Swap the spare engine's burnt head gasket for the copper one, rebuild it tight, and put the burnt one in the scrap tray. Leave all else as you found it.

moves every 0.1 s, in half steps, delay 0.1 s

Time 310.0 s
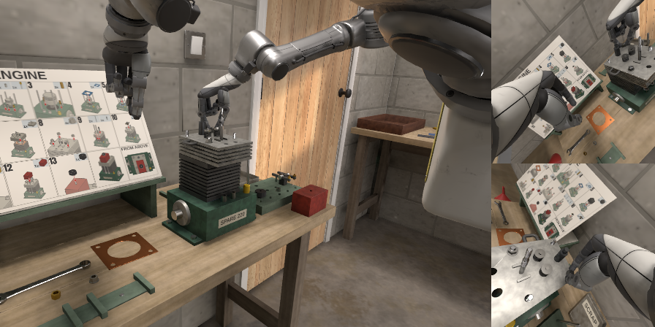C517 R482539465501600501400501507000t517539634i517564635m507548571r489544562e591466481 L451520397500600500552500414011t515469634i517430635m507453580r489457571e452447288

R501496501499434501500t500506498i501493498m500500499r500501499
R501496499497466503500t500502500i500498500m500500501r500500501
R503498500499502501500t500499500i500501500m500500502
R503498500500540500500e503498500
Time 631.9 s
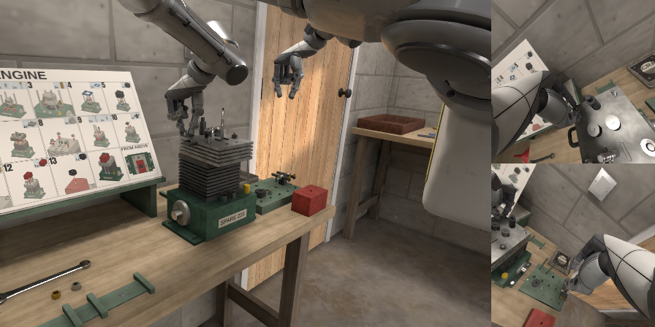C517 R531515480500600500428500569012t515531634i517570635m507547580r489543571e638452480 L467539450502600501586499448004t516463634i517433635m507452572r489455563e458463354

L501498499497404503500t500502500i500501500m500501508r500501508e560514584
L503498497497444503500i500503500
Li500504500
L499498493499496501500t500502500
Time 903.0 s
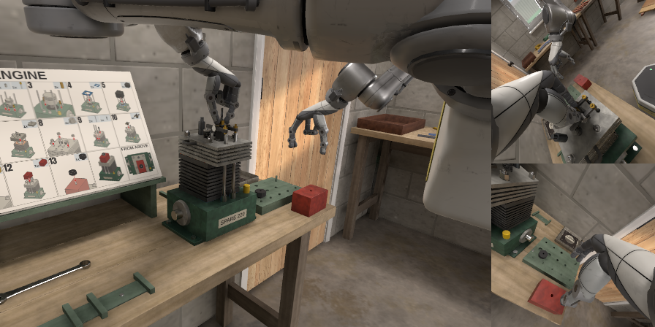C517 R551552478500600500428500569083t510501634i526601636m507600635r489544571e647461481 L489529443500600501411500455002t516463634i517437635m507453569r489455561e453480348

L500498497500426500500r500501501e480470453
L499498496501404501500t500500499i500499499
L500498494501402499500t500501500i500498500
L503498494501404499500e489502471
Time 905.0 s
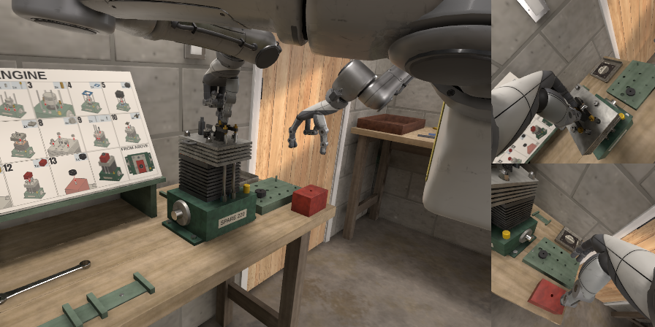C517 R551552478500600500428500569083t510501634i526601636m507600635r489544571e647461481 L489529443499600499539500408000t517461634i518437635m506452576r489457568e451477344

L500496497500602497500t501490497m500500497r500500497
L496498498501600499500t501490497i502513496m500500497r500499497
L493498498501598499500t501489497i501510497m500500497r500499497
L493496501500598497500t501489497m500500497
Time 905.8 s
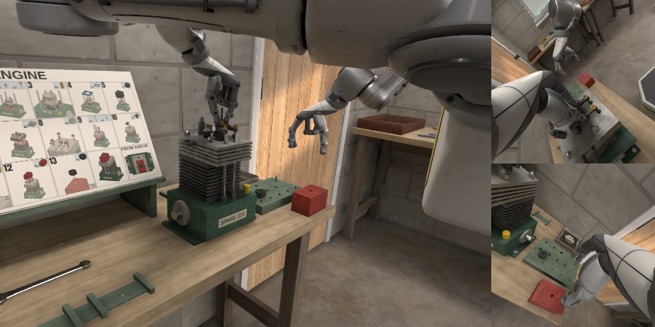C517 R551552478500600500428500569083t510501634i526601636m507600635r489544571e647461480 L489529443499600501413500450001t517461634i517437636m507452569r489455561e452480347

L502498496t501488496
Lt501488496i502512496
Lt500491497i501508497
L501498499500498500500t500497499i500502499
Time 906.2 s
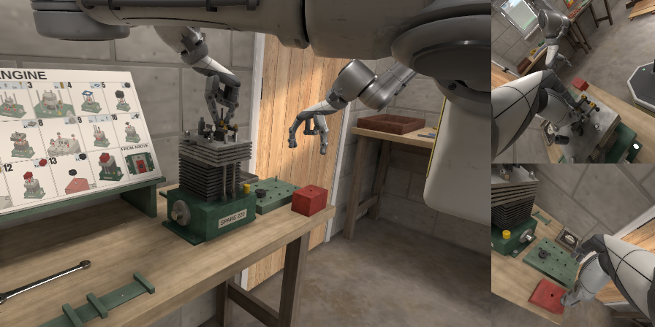C517 R551552478500600500428500569083t510501634i526601636m507600635r489544571e646460481 L489529443500600501409500459002t516462634i517437636m507451568r489453560e453480349

L500498497500484500500t500500501i500499500
L500498497500448500500t500501500
L500498497500414500500i500499500
L500498494501402501500i500498500
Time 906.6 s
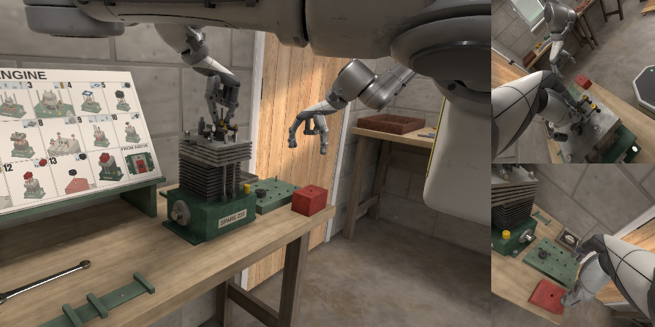C517 R551552479500600500428500569083t510501634i526601636m507600635r489544571e646460481 L489529444500600500417500444004t516464635i517436636m507451568r488453560e452479346

L502498496503404500500t499503500i499496500
L504498496503402500500i499496500e492512480
L503500497503398500500m500500502r500501502
L500500497503394500500i500499500r501503506
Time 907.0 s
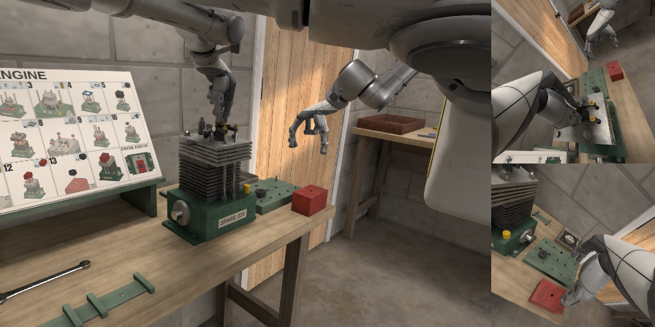C517 R551552478500600500428500569083t510501634i526601636m507600635r489544571e647460481 L489529443500600499483499401009t516467635i516431636m507451568r488453560e449476338

L500498497503394500500i500501500m500501507r501503507
L501498499501394501500m500503507r500502507
L501498499501398501500t500497500i500502500m500501509r500500506
L501498499500436503500t501494500i500505500m500500506
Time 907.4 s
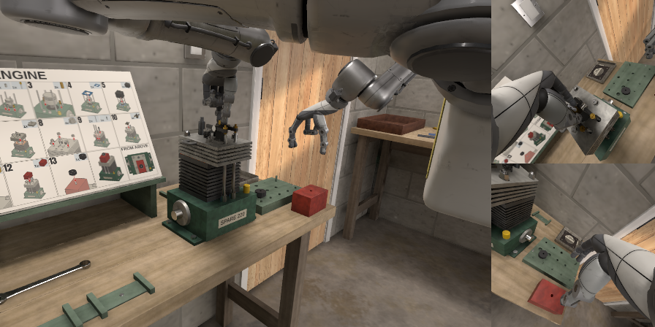C517 R551552478500600500428500569083t510501634i526601636m507600635r489544571e647460481 L489529443501600500556500417008t516467635i516431636m507454575r489457569e453479349

L500498497500478503500t501494500i501506500
Lt501494500i501506500
L497498494499496501500t500497499i500503499
L499500496499498501500t501493497i501507497m500500499r500500498
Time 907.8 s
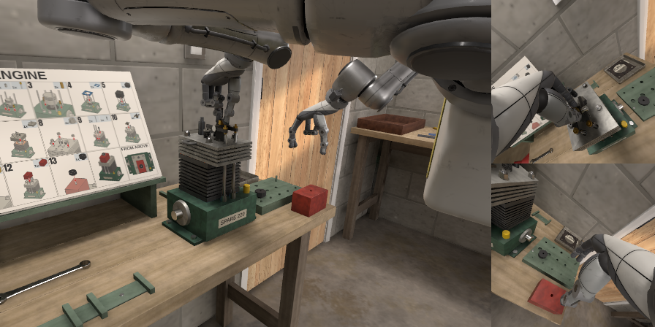C517 R551552478500600500428500569083t510501634i526601636m507600635r489544571e646460481 L489529444500600501570500429002t516463635i517435636m507453580r489456572e454479351

L500500497500508500500t501489496i502512496m500500496r500500497
L499498496500544500500t501488496i502512496r500500497
L499498496500582500500t501488496m500500497r500500497e471502440
L497498494500600500500t501488496m500500497r500500497
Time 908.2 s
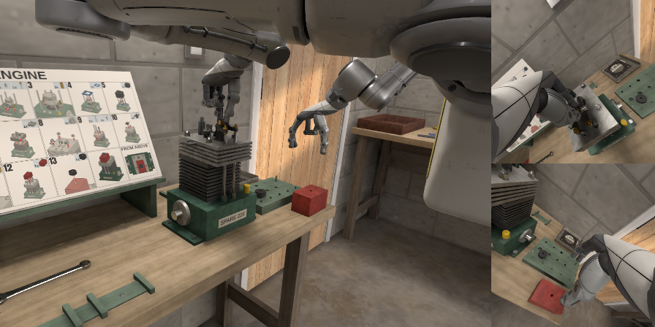C517 R551552479500600500428500569083t510501634i526601636m507600635r489544571e646460481 L490529444500600500562500421000t517461634i518437635m507453577r489456569e453479349

L496498496501604499500t501489497m500500497r500500497
L497498497501604499500t501489497m500500497r500500497
L500498497501604499500t501490497m500500497r500499497
L499498499501600499500
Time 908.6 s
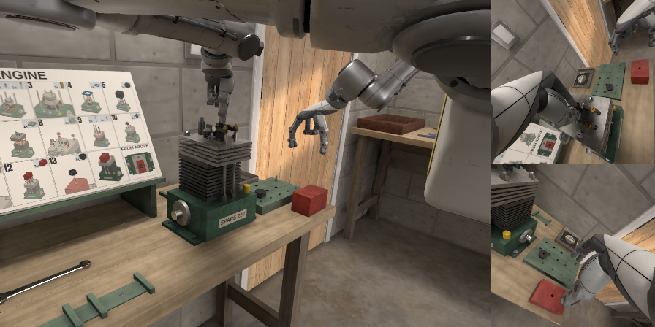C517 R551552478500600500428500569083t510501634i526601636m507600635r489544571e646460481 L489529443499600499493499400000t517461634i517436636m507453573r489456565e449477338

L494498500501596499500t501489497m500500497r500499497
L493496501503598497500t501490497m500500497
L494498503500602497500t501490497i501509497r500499498
L500498500500578497500t501495498i501505498m500499500r500499500
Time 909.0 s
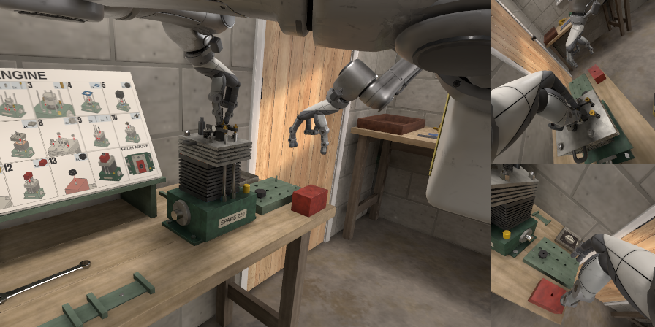C517 R551552478500600500428500569083t510501634i526601636m507600635r489544571e646460481 L489529443499600500429499429000t517461634i517437635m507453570r489455561e450477342

L501496499500534497500t500500499i500501500m500500502r500500502
L501496499500478500500t500500499
L500498497500430500500t500499500i500501500r500501501e480474453
L499498496500406500500t500499500i500500499
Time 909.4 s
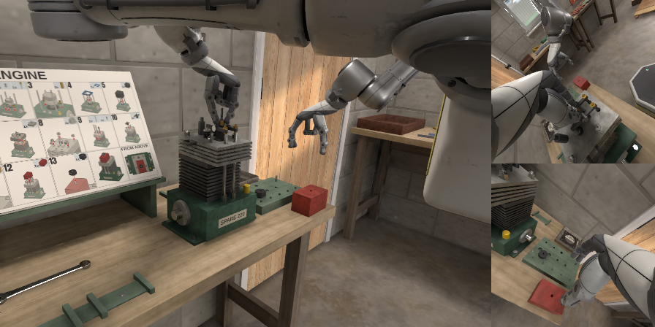C517 R551552479500600500428500569083t510501634i526601636m507600635r489544571e646460481 L489529444500600500413500450003t516463634i517436636m507453571r489454563e452480347

L500498494500402500500t500501500i500499499
L504498496503402500500t500503500i500497499e488500467
L503498497503400500500i500497500e493532487
L501500499503396500500
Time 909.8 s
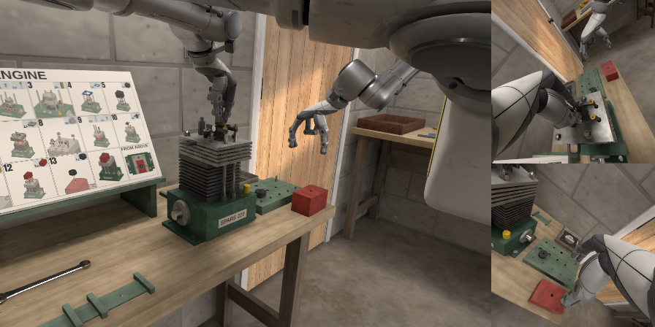C517 R551552478500600500428500569083t510501634i526601636m507600635r489544571e646460481 L489529443499600499465499406005t516464634i517434635m507453571r489455563e449473338

L501498499503394500500t500501500i499500500m500500502r500501502
L503496497504394502500t500501500m500501505r500501505
L504498499501394501500m500500505r500501506
L503498500500416503500t500497500i500501500m499500507r500501506
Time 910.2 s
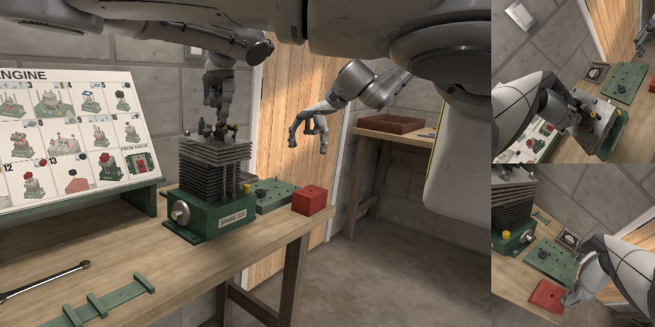C517 R551552478500600500428500569083t510501634i526601636m507600635r489544571e647460481 L489529443501600500540500408007t516466634i516432635m507453573r489456565e451479343

L501498499t501495500i500503500r500500504
hold
L497498494499496501500t500496500i500503500
Lt500501500i500501501
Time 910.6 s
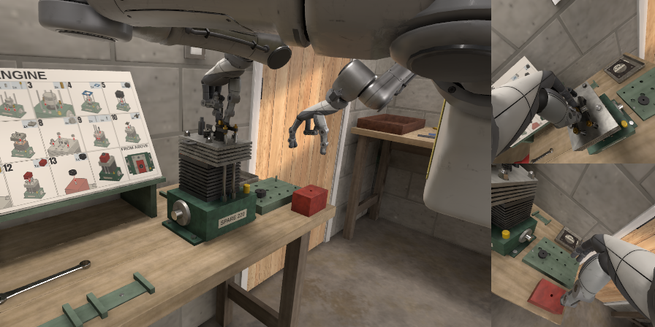C517 R551552478500600500428500569083t510501634i526601636m507600635r489544571e647460481 L489529443500600500570500429003t516463634i517434635m506453580r489456571e455479352

L500498497500502500500t500496499i500503499r500500499
L501498499500524500500t501491497i501507497m500500497r500500497
L500498497500562500500t501489497i501508497r500500497e474498453
L499498496500592500500t501490497i501508498m500500496r500500497
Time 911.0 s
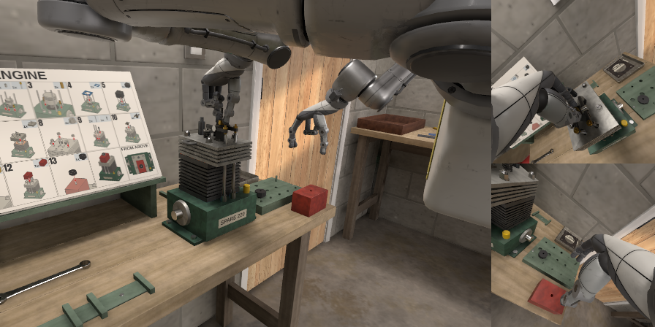C517 R551552479500600500428500569083t510501634i526601636m507600635r489544571e647460481 L489529444500600500566500425002t516462634i517435635m506453579r489456570e454480350

L497498494503604500500t501489497i501507498m500500497r500500497
L497500497501606499500t501489496i502508497m500500497r500500497
L499498499501604499500t501490497i502510497m500500497r500500497
L499498499501600499500t501491497m500500497r500499497
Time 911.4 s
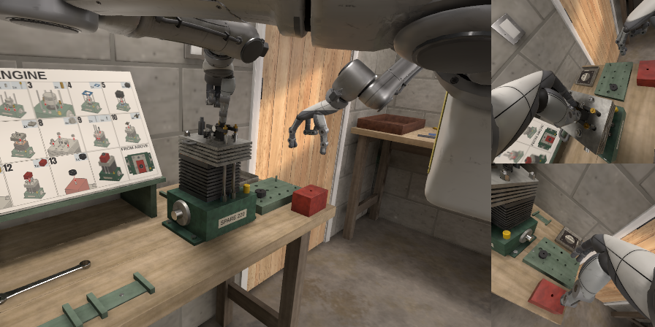C517 R551552478500600500428500569083t510501634i526601636m507600635r489544571e646460481 L489529443499600499502499400000t517460634i517435635m507453575r489456566e449478339

L494498500501600499500t501490497i501509497m500500497r500499497
L493496501501600499500t500490497i500507498m500500497r500499497
L494496503500602497500
L497496503500594497500t501490497m500500497r500499498
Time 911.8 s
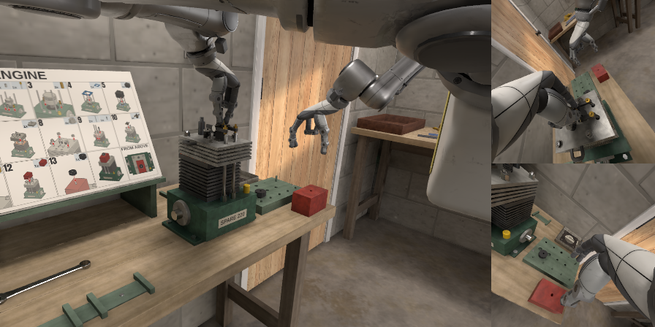C517 R551552478500600500428500569083t510501634i526601636m507600635r489544571e646460481 L490529443498600500435499424000t517460634i517437635m507453571r489455562e450476341

L501496501500558497500t501490497i502510496m500499497r500498499
Lt501490497
hold
Lt501489497
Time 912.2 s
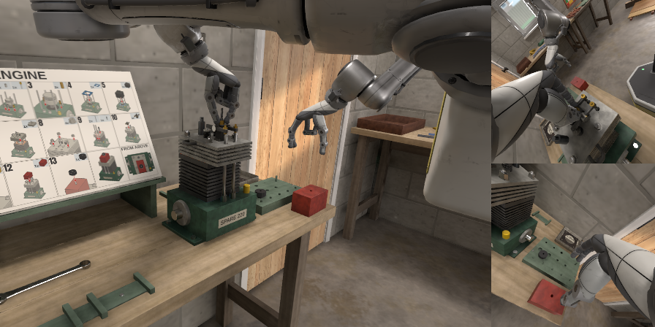C517 R551552479500600500428500569083t510501634i526601636m507600635r489544571e646460481 L489529443500600500409500459001t517461634i517436635m507452568r489453560e453480349

Lt501493498i501506498
Lt500498500i500501500
Lt500500499i500499500
Lt500500499
Lt500500499i500499500
Lt500501500i500499500
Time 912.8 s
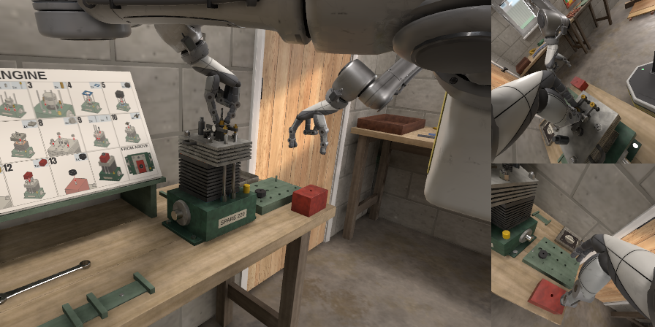C517 R551552478500600500428500569083t510501634i526601636m507600635r489544571e646459481 L489529443500600500409500459004t516464634i517435635m507452568r489453560e453480350

Lt500503500i500496500
Lt500503500
Li500499500
Lt499503500i499500500m500501504r500502504
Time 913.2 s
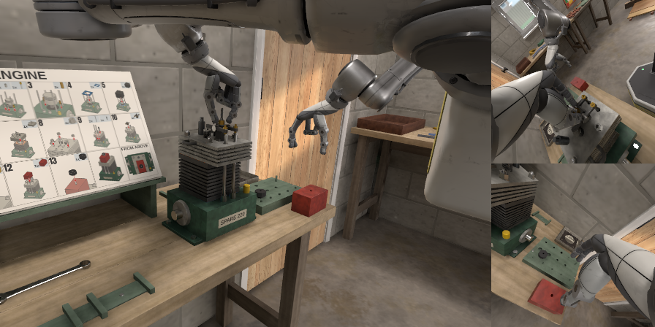C517 R551552478500600500428500569083t510501634i526601636m507600635r489544571e646459481 L489529444500600500409500459009t516467634i517431635m507452568r489453560e453480350

Li499499500m500502507r500501505
L500500497500502500500m500501508r500501506
Lm500500504r500501506
Lm500500502
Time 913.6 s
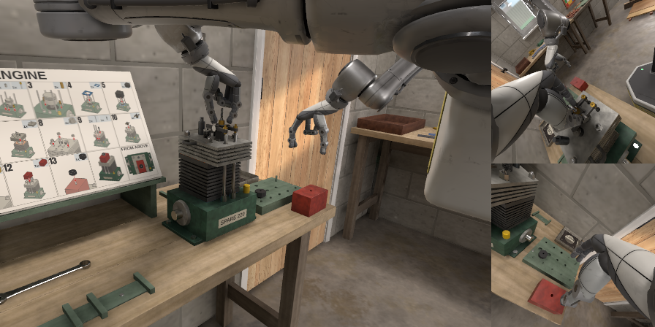C517 R551552478500600500428500569083t510501634i526601636m507600635r489544571e646459481 L489529444500600500408500460011t515469634i517430635m507454575r489455566e454480350

L499494496500498500500m500500502r500501504
L500482494i500500501m500499504r500501502
L502468496m500500502
L503458497m500500502
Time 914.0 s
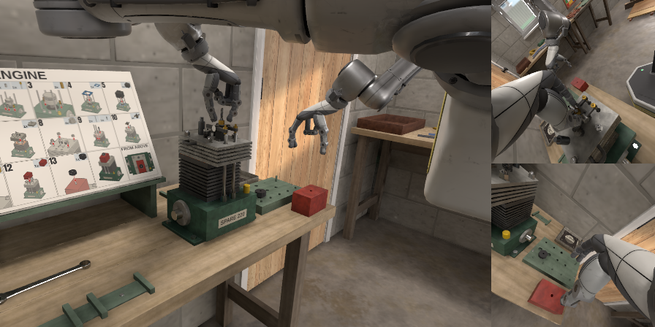C517 R551552478500600500428500569083t510501634i526601636m507600635r489544571e646459481 L489527443500600500409500459012t515469634i517429636m507453578r489456571e454479350

L503452497m500500502
L502442496
L499440496
L500446497e507468507
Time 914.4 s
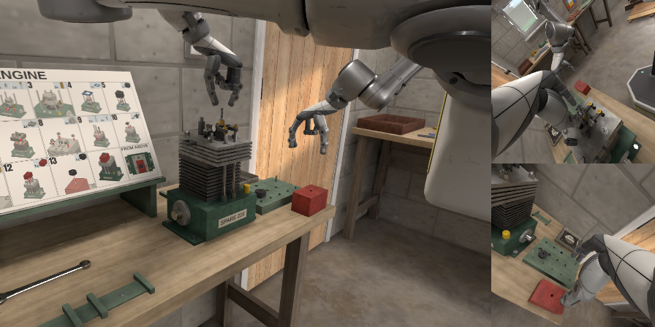C517 R551552478500600500428500569083t510501634i526601636m507600635r489544571e646459481 L490516443500600500409500459011t515469634i517430636m507453580r489456571e454475350

L500460497
L500478497
hold
hold
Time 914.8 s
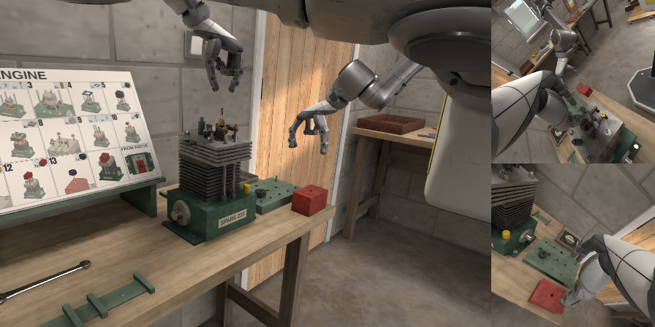C517 R551552478500600500428500569083t510501634i526601636m507600635r489544571e646460481 L489510443500600500409500459011t515469634i517430636m507453580r489456571e455469350

hold
L502498496
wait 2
R507514499t500499500i500501500m500502500 L493498487501492499500
R514532500 L484500477501482499500
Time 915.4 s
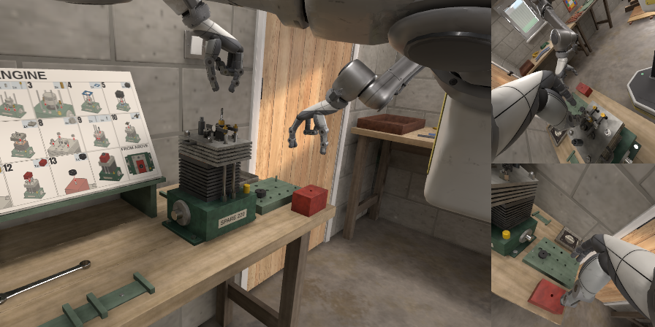C517 R551552478500600500428500569083t510501634i526601636m507600635r489544571e646460481 L490510443500600500409500459011t515469634i517430636m507453580r489456571e455469350

R521552502m500501500 L474502467500474500500
R527564502 L470504460500468500500
R528570504e498540507 L469504455500464500500
R528564504e497534506 L469502455500464500500
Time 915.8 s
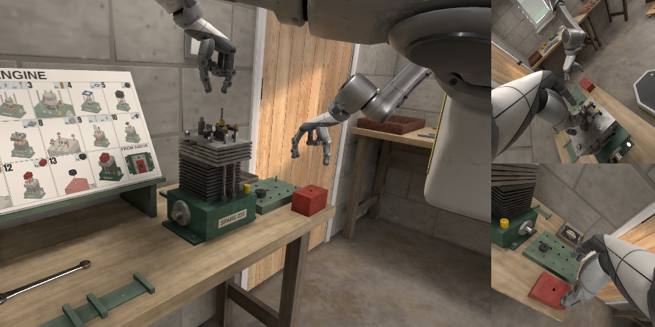C517 R555562479500600500428500569085t510500634i526601636m507602635r489544571e647466482 L485510438500600500417500444011t515469634i517430636m507453580r489456571e450469340

R521550502 L467502457500464500500
R514534500 L467504457500462500500
R507516499 L466504455500462500500
L467504454501464499500e492486433
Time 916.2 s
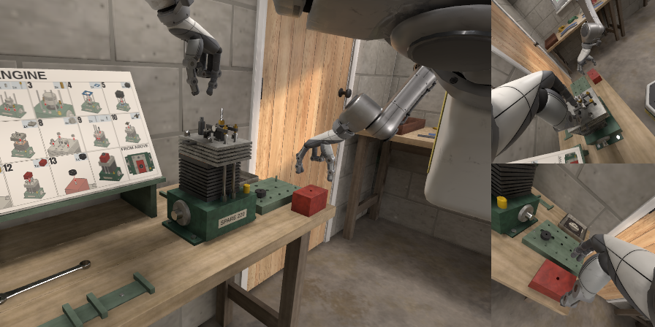C517 R559574480500600500428500569085t510500634i526601636m507602635r489544571e648472483 L478511429500600500436500423011t515469634i517430636m507453580r489456571e446467325

L467502454501464499500
L466502455500464500500
L467504457500464500500
L469504458500464500500
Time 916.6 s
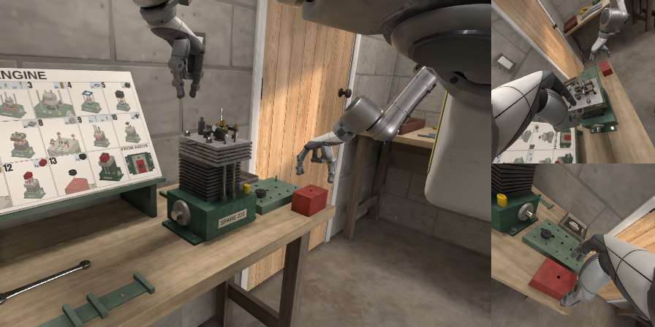C517 R560574480500600500428500569085t510500634i526601636m507602635r489544571e648472483 L471512420500600500459500409011t515469634i517430636m507453580r489456571e445464311

L470504457500462500500
R501498499 L469504455500462500500
L469504455500464500500
L467504457500464500500
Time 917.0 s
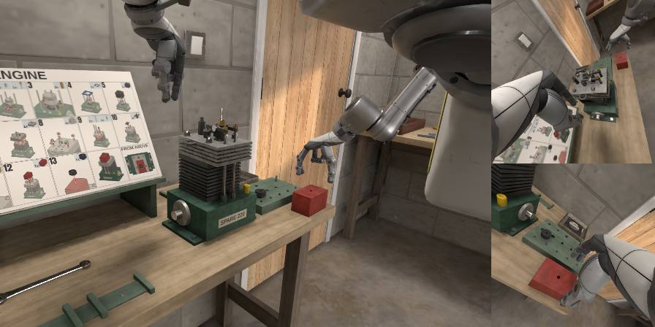C517 R560574480500600500428500569085t510500634i526601636m507602635r489544571e648472483 L464513411501600501485501401011t515469634i517430636m507453580r489456571e445463299

L469504458500466500500
L471504461499468501500
L480502470499474501500e505496476
L485500478500482500500e505494485
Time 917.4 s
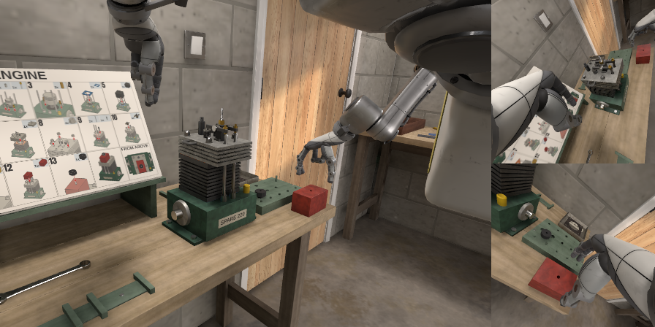C517 R560574480500600500428500569085t510500634i526601636m507602635r489544571e648472483 L457514403500600501511500401011t515469634i517430636m507453580r489456571e447463289

L492500488500490500500
hold
L501498499
hold
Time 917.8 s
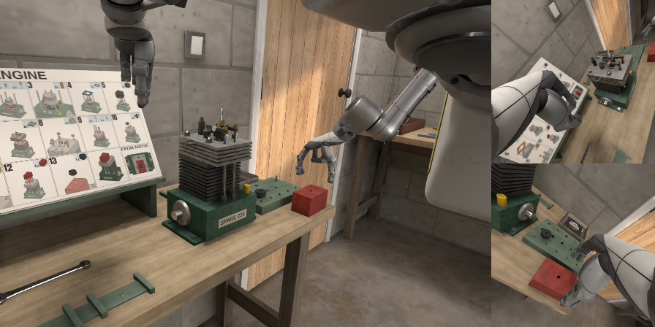C517 R560574480500600500428500569085t510500634i526601636m507602635r489544571e648472483 L455515400501600500520500402011t515469634i517430636m507453580r489456571e447462286

hold
hold
hold
L503500500
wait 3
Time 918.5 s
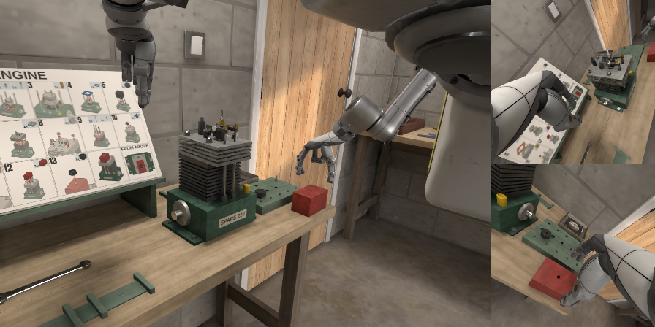C517 R560574480500600500428500569085t510500634i526601636m507602635r489544571e648472483 L455515400500600500520500402011t515469634i517430636m507453580r489456571e447462287

R496514493
R492530488500498500500
R493538490
R496536493
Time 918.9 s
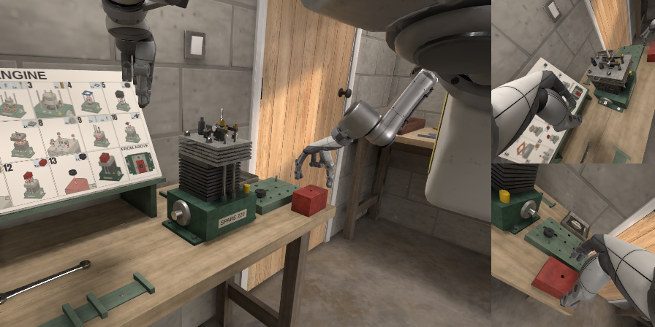C517 R558579479500600500427500569085t510500634i526601636m507602635r489544571e646475484 L455515400500600500520500402011t515469634i517430636m507453580r489456571e447462287

R497532494
R500530497
R501528499e484518504
R501528499
